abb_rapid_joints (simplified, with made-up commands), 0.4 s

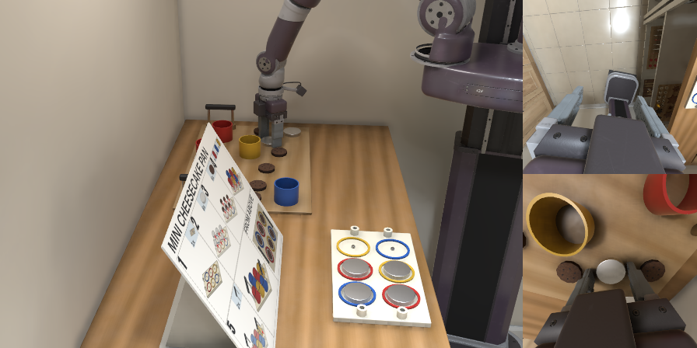R joints 102 55 38 61 1 25 -60, -25 -614 883, 0 0 -100, -67 -74 0, 61. L joints 4 26 18 103 0 33 -4, 441 211 1094, 0 0 -100, 0 -100 0, 94. Torso joints 869. Base. Camera 1437 -150 1594, -84 -28 -47, -32 95 0
T_ROB_R: MoveAbsJ [101.5,55.3,38.4,61.4,0.5,24.9,-60.0], v10, fine, tool0;
T_ROB_R: g_MoveTo 61.1;
T_ROB_L: MoveAbsJ [3.6,25.9,18.3,102.8,0.0,33.1,-3.6], v10, fine, tool0;
T_ROB_L: g_MoveTo 94.0;
Set_torso [869.3];
Set_base [0.0,0.0,0.0];

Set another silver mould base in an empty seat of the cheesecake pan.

T_ROB_R: MoveAbsJ [101.5,55.3,38.3,61.4,0.4,25.0,-59.9], v10, fine, tool0;
T_ROB_R: g_MoveTo 44.0;
Set_base [-0.1,0.1,0.0];
